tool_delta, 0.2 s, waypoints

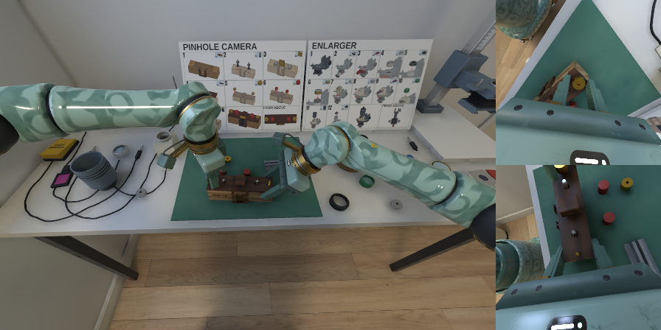R 50 433 298, -61 79 3, 4 0 100, 48. L -96 404 304, 0 100 0, -52 0 85, 31. Base. Head 2 49. Camera 473, 0 76 66, 100 0 0

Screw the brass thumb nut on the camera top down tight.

R500500500500500500490 L500500501500500529469 B500500500
